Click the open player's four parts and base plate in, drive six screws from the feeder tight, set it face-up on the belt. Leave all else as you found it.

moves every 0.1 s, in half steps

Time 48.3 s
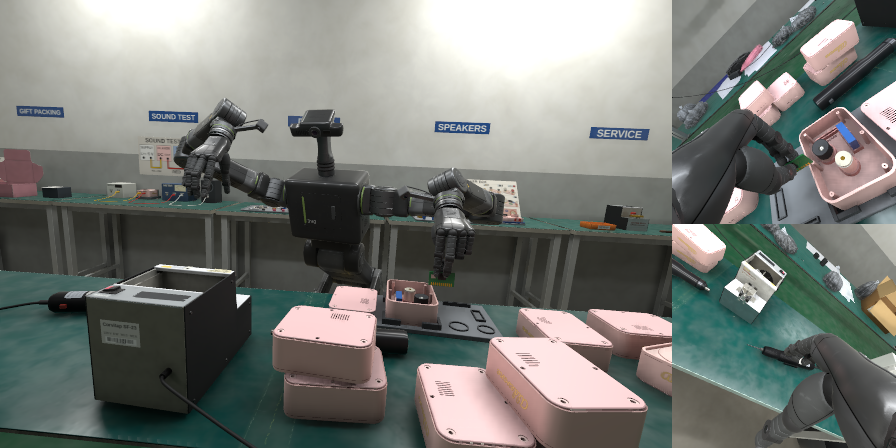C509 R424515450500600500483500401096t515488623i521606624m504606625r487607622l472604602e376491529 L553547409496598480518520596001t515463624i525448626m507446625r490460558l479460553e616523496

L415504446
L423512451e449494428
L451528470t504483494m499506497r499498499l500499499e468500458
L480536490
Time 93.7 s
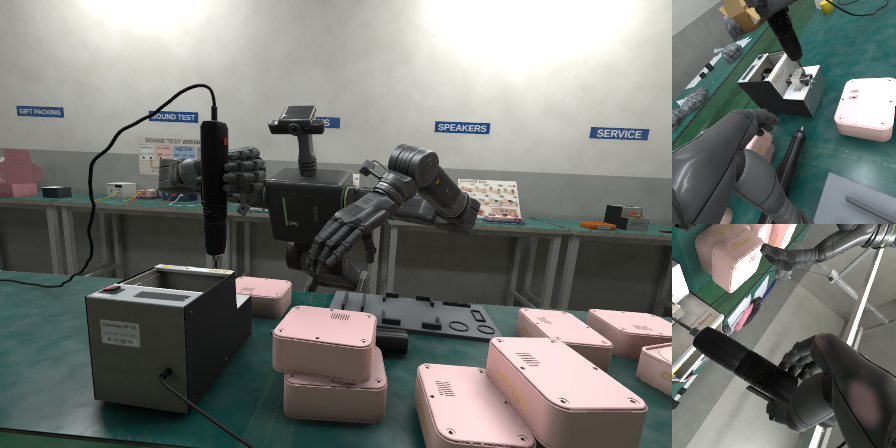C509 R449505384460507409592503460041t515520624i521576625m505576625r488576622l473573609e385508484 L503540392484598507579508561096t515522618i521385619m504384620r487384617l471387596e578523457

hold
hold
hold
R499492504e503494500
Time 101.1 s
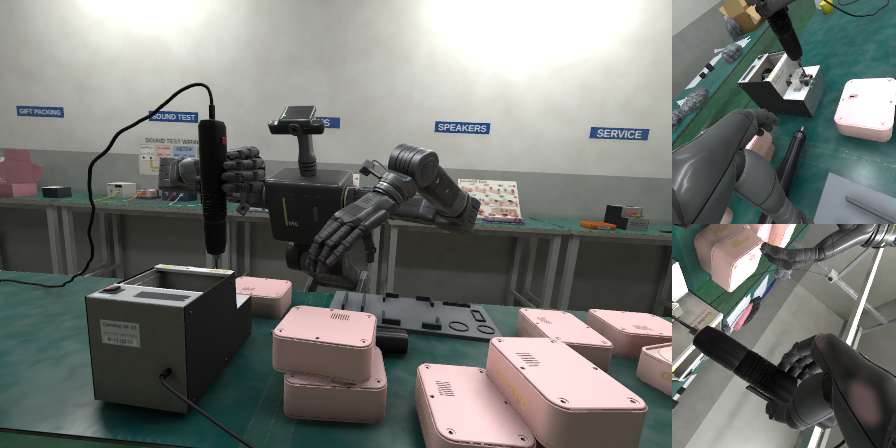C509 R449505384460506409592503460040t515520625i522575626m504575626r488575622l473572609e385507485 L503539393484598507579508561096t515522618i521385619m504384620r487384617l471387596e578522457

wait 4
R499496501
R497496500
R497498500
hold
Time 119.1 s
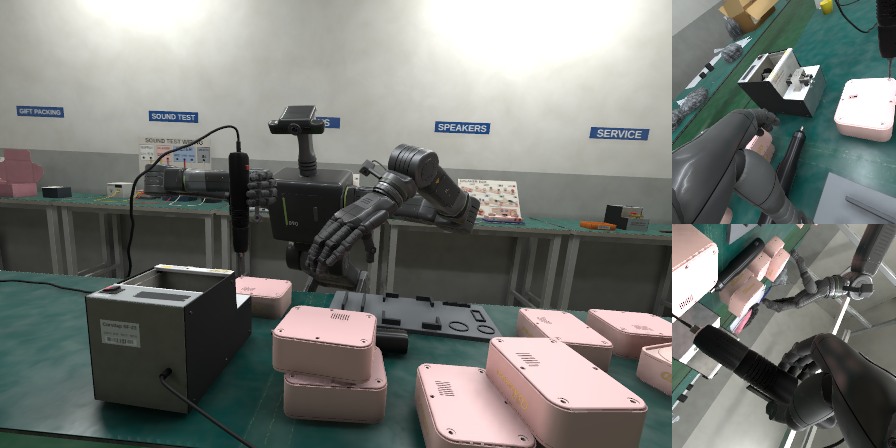C509 R447516425460504409592502460040t515520625i522575625m504575625r487575622l473571609e369513495 L503539393484598507579508561096t515522618i521385619m504384620r487384617l471387596e578522457

hold
hold
R499500501
R499502501t500530491i498484497m501493499r501496499l501499500
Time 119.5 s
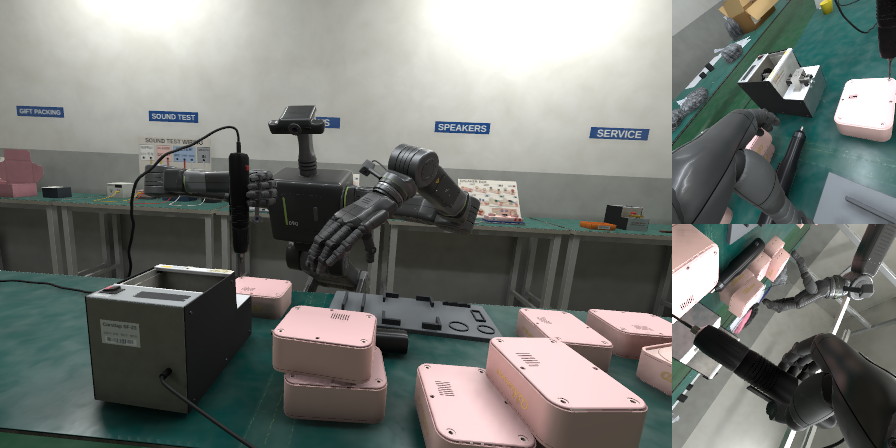C509 R447516425460504409592502460040t514520625i521575625m504575625r487575622l473571609e368513495 L503539393484598507579508561096t515522618i521385619m504384620r487384617l471387596e578522457

R499504501t502540485i498478495m501490498r501495499l501498500
Rt503541484i499478494m501490497r501494499
R499506501i500477494m500489497l500498500
R499506504
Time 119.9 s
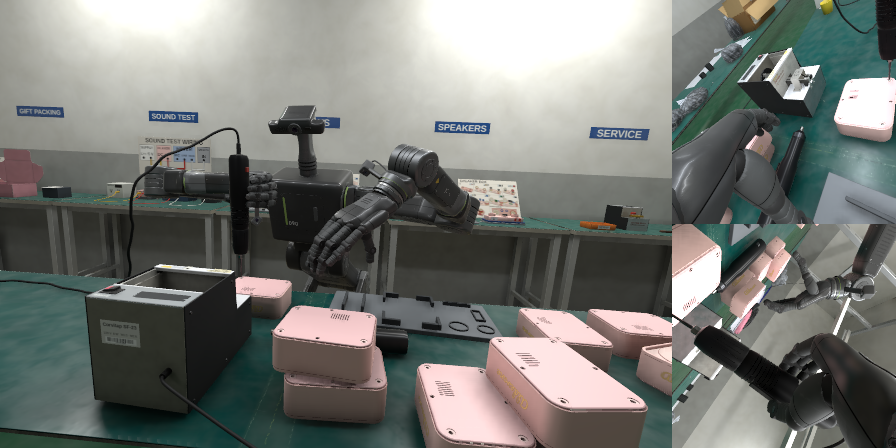C509 R447517425460504408592502460037t514522624i520574625m504575625r488575622l473571609e368514495 L503540393484598507579508561096t515522618i521385619m504384620r487384617l471387596e578522457

R499506504
R499506504
R499506501
hold
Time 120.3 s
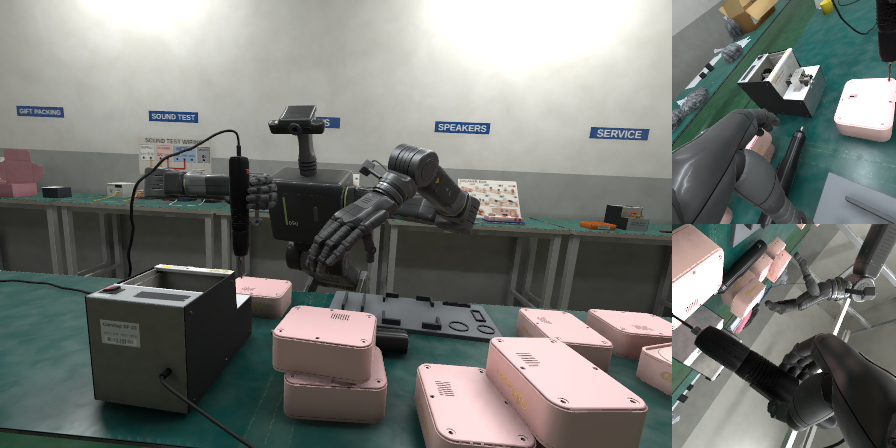C509 R447518425460503408592502460037t514522624i520574625m504575625r488575622l473571609e368515495 L503539393484598507579508561096t515522618i521385619m504384620r487384617l471387596e578522457

R499506501
hold
hold
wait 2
R499494501t504534488i500480495m501491497r500495499l500498500
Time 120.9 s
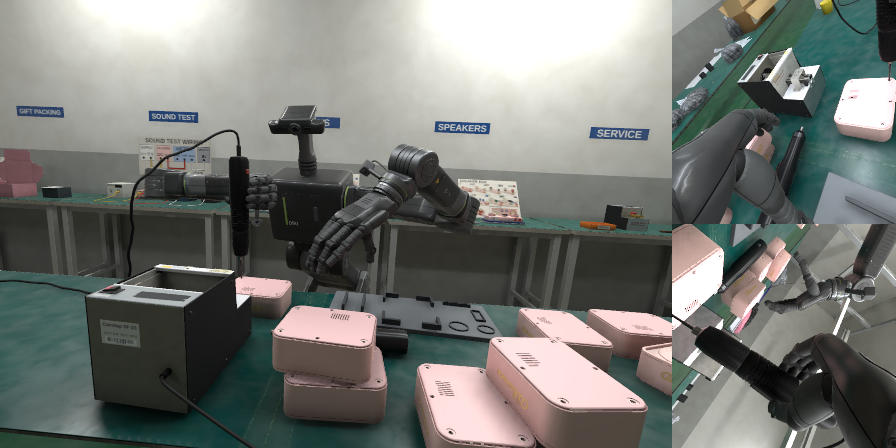C509 R447518425460503408592501460037t514522624i520574625m504575625r488575622l473571609e368515494 L503540393484598507579508561096t515522618i521385619m504384620r487384617l471387596e578522457

R499480501t504530491i500483496m501492498
R500454494t503527492i500484497m501493498r500496499l500499500
R500432482t501525493i500486497e509458502
R501438448t499523494m500494499r500497500e515466495
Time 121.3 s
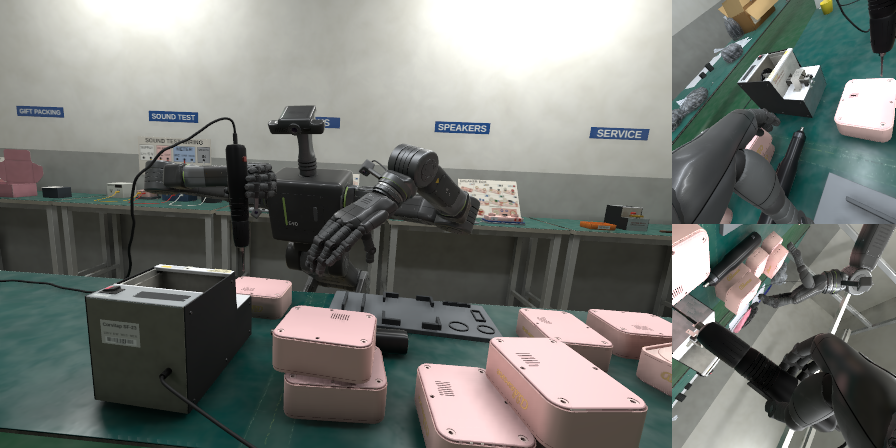C509 R447510422460504409592502460039t517521625i520575626m504575625r488574621l473570609e369510495 L503539392484598507579508561096t515522618i521385619m504384620r487384617l471387596e578522457

R503458412t498522494i500486497m500495499r500498500e526484483
R502472389t497522494e534496474
R503474385t497521495i500487498e542496471
R503474391e545496470
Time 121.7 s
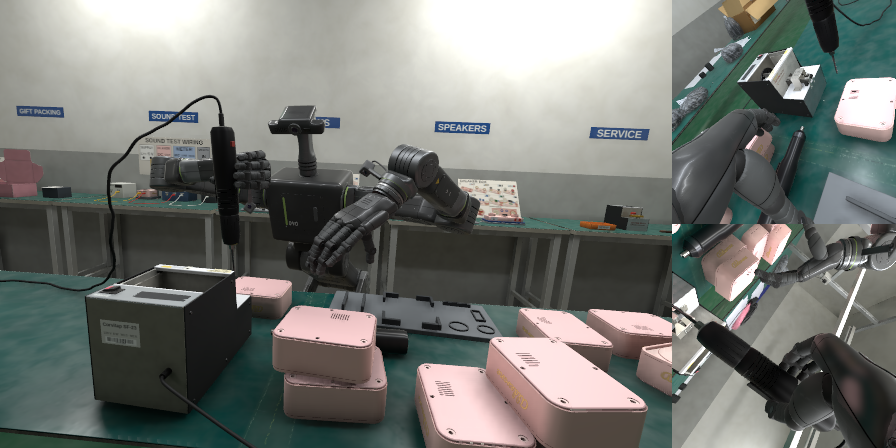C509 R448505399459505409591502459039t517521625i520575626m504575626r488574622l473570609e376507490 L503540392484598508579508561096t515522618i521385619m504384620r487384617l471387596e578522457

R503476401t497520495e546496472
R498492421e537506477
R497508444m500495499e527514481
R496510472t496520495
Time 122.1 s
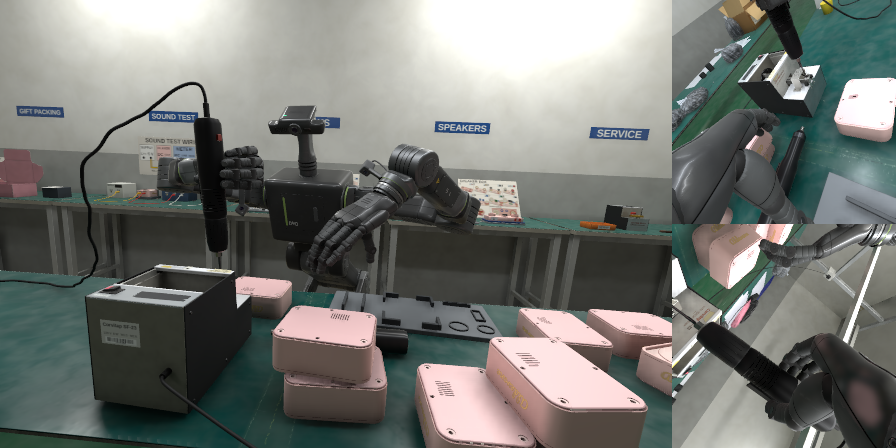C509 R448505384459504409591502460040t517521625i520575626m504575626r488574622l473570609e383508485 L503539392484598507579508561096t515522618i521385619m504384620r487384617l471387596e578522457

hold
R497494503
hold
hold
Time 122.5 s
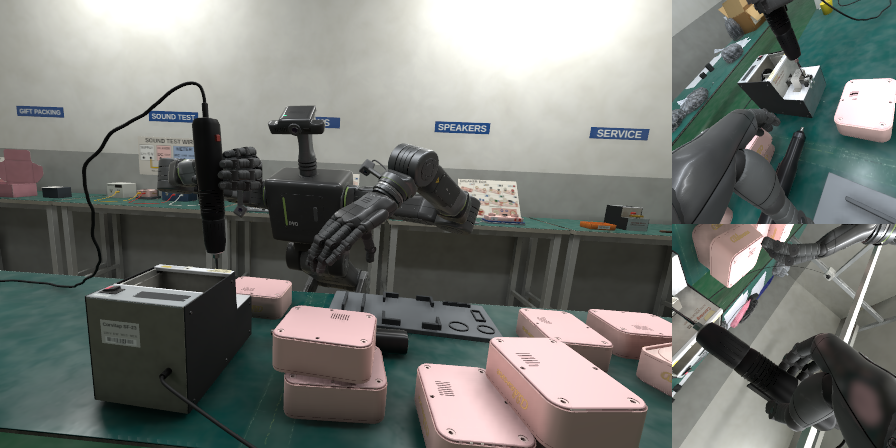C509 R448504383460504409592502460040t516521625i520575626m504575626r488574622l473570609e384508485 L503539393484598507579509561096t515522618i521385619m504384620r487384617l471387596e578522457

R500498503
hold
hold
R499496504499500501500
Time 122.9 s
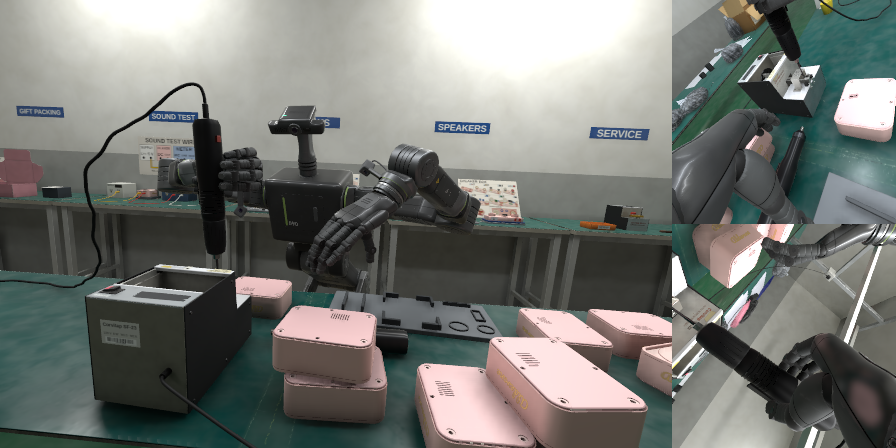C509 R448505383460504409592502460040t516521625i520575626m504575626r488574622l473570609e384508485 L503539392484598507579508561096t515522618i521385619m504384620r487384617l471387596e578522457

R500496506499500504500
R503496508498500506500
R506496508496500507500
R505498507498500506500
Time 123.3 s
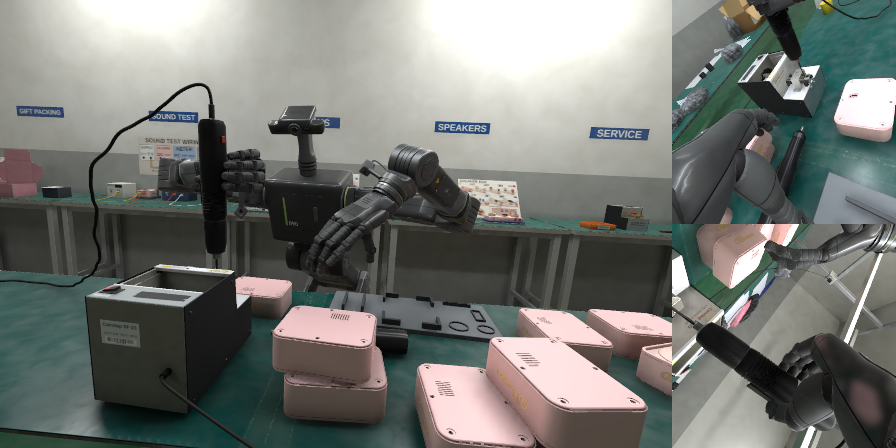C509 R449505384460501408591505460040t516521625i520575626m504575626r488574622l473570609e384508485 L503539393484598507579508561096t515522618i521385619m504384620r487384617l471387596e578522457

R502498504499500504500
R499496504
hold
R497494503
Rt495519495i500488497
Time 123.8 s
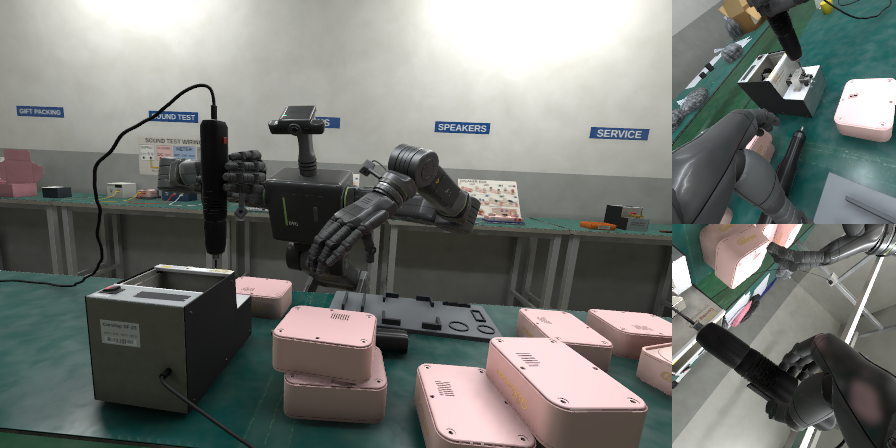C509 R449505384460500408591506460040t516521625i520575626m504575626r488574622l473570609e384508485 L503539393484598507579508561096t515522618i521385619m504384620r487384617l471387596e578522457

R497496503
R497498503
R497500503
R499502504
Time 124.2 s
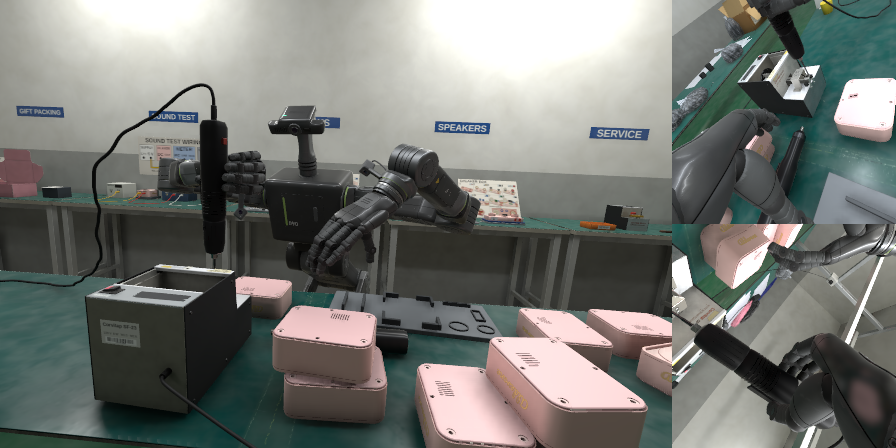C509 R449505384460500408591506460040t514520624i521575625m504575626r488575622l473570609e384508485 L503539393484598507579508561096t515522618i521385619m504384620r487384617l471387596e578522457

R499502504
hold
Rt498520495i500489498l501499500
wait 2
R499492504
R500488503
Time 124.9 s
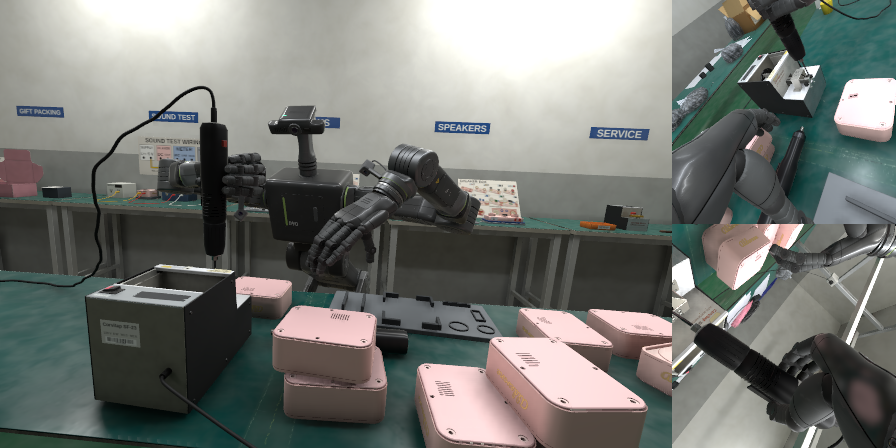C509 R449506384460500408591506460040t514520624i521575625m504575626r488575622l473570609e384508485 L503539393484598507579508561096t515522618i521385619m504384620r487384617l471387596e578522457

R503490497
R508494491
R505498494
R503500500
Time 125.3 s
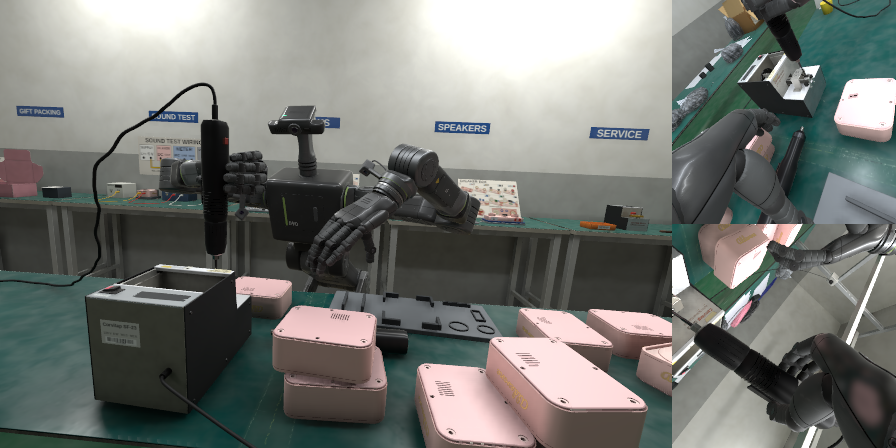C509 R450505383460500408591506460040t514520624i521575625m504575626r488575622l473570609e386508484 L503539393484598507579508561096t515522618i521385619m504384620r487384617l471387596e578522457

R497500503t499520495r499497499l499500500
R497500503
hold
R500498503
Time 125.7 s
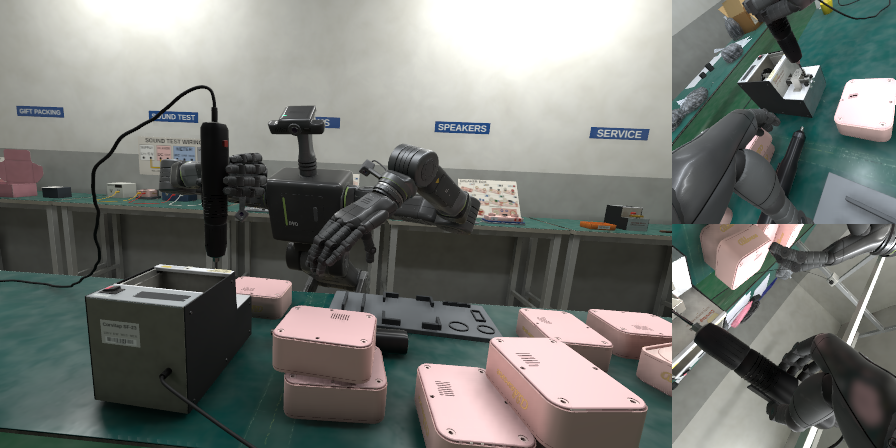C509 R450506383460500408591506460040t515520624i521575625m504575626r487575621l473570609e386509484 L503539393484598507579508561096t515522618i521385619m504384620r487384617l471387596e578522457

hold
hold
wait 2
R499492504
R498484506
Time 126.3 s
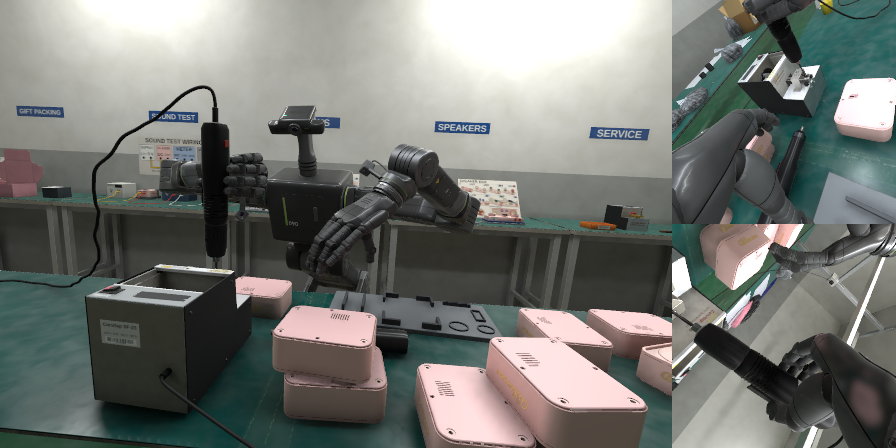C509 R450506383460500408591506460040t515520624i521575625m504575626r487575621l472570609e386509484 L503540392484598507579508561096t515522618i521385619m504384620r487384617l471387596e578522457

R500468516496500496500
R506460527491500495500
R530480545493500496500
R554506556e515504492
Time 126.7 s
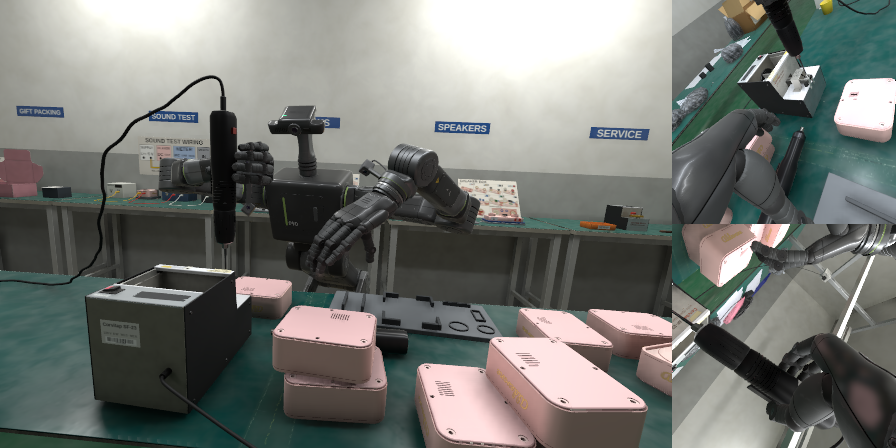C509 R454502389460498409591502460040t515520624i521575625m504575626r487575621l472570609e385508484 L503539393484598507579508561096t515522618i521385619m504384620r487384617l471387596e578522457

R570526562e529508486
R570526562e533510484
R566528561e534512482
R557528556
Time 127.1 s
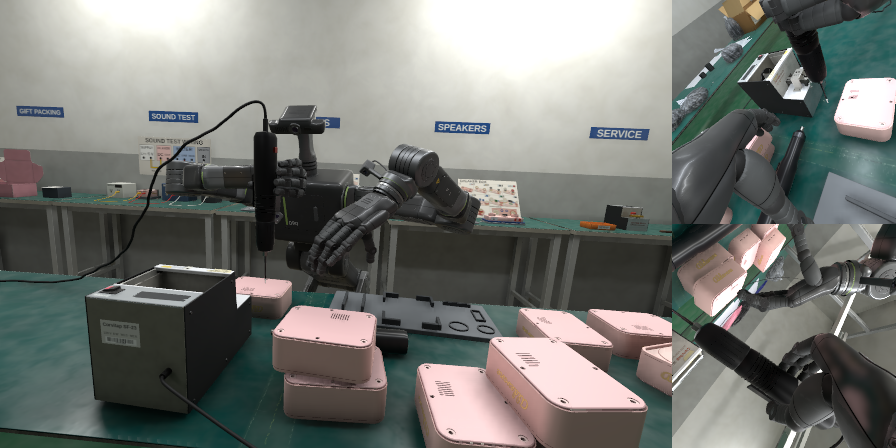C509 R468508401460498408592503460040t515520624i521575625m504575626r487575621l472570609e391510481 L503540393484598508579508561096t515522618i521385619m504384620r487384617l471387596e578522457

R538530536
R518530519
R500520506
hold
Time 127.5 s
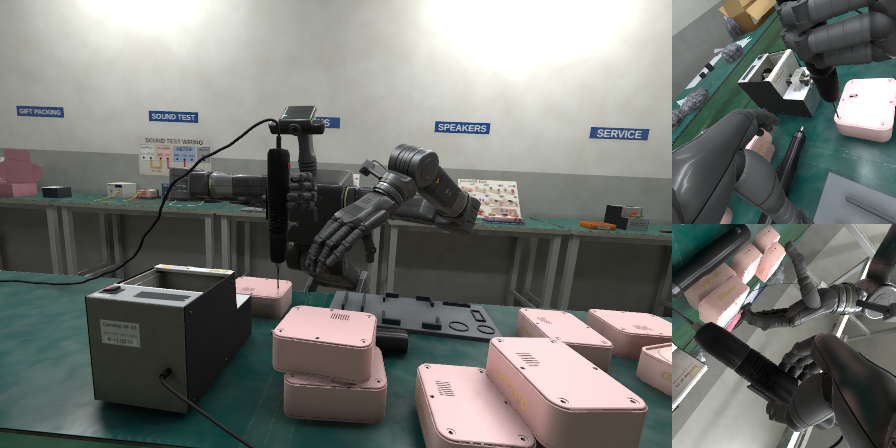C509 R472514404460498409591502460040t515520624i521575625m504575626r487575621l472570609e394513480 L503539392484598507579508561096t515522618i521385619m504384620r487384617l471387596e578522457

hold
hold
hold
hold
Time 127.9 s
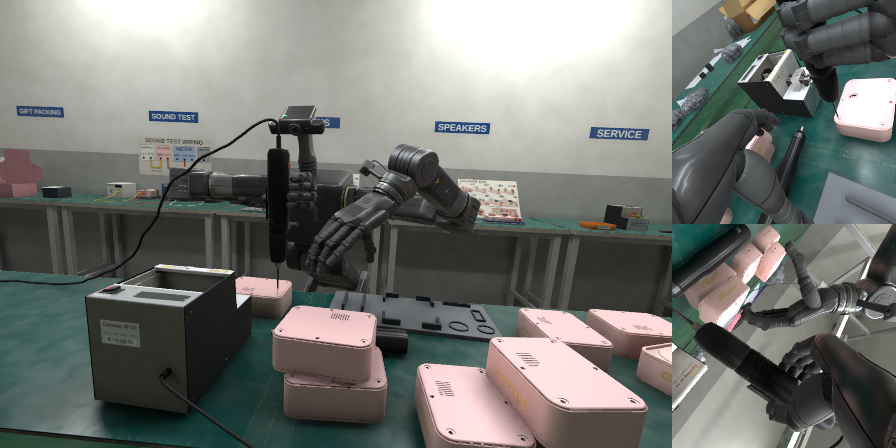C509 R472514404460498409591503460040t515520624i521575625m504575626r487575621l472570609e394513480 L503539393484598507579508561096t515522618i521385619m504384620r487384617l471387596e578522457

hold
hold
R498496506
R496496507
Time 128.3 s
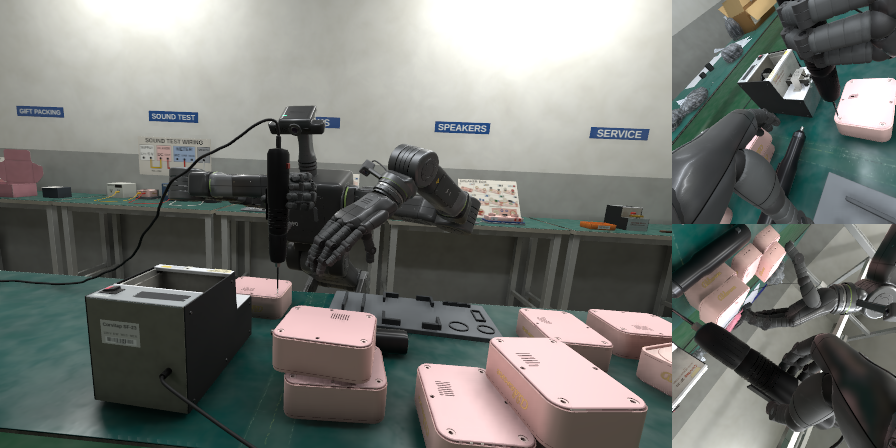C509 R471514404460498409591503460040t515520624i521575625m504575626r487575621l472570609e394513480 L503539392484598507579508561096t515522618i521385619m504384620r487384617l471387596e578522457

hold
hold
R499498504
hold
R497502503
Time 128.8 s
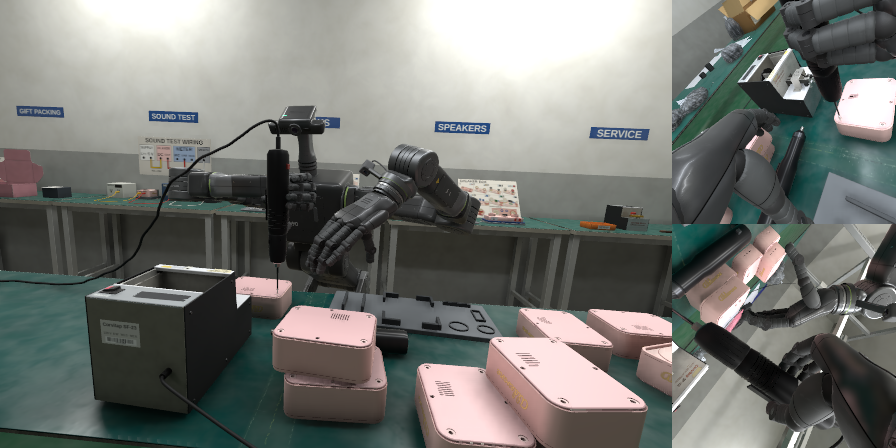C509 R471514404460498409591503460040t515520624i521575625m504575626r487575621l472570609e394514480 L503539393484598507579508561096t515522618i521385619m504384620r487384617l471387596e578522457

R497502503
Rm500494498r501498500l500499500
hold
hold
